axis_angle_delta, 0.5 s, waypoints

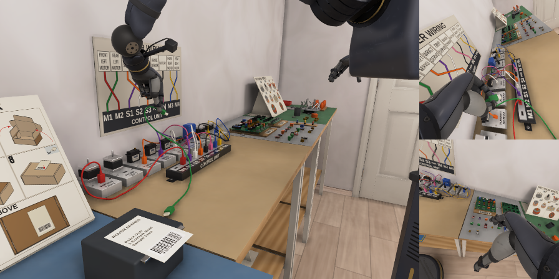R 467 -275 289, -13 32 -94, 92 39 0, 96, tips 15 -12 123, 21 106 124, 4 106 125, -13 107 122, -28 104 102. L 384 561 210, 2 -19 -98, -89 44 -10, 4, tips 17 -34 124, 16 -60 125, 7 -45 63, -10 -43 56, -22 -42 51. Base. Camera -440 760 335, 88 -39 -25, -40 -92 2

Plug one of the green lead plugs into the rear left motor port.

right position: -0.1 0.0 0.0; rotation: -0.83 -0.55 0.03 0.1; ring: 0.0 0.0 0.0
left position: -1.7 7.8 -1.8; rotation: 0.76 -0.56 -0.32 40.5; gripper: 0.0; thumb: 0.0 -0.5 -0.1; index: 0.0 0.6 -0.2; middle: 0.0 0.1 0.2; ring: 0.0 0.1 0.1; little: 0.1 0.1 0.1
base: -0.1 0.0 0.0
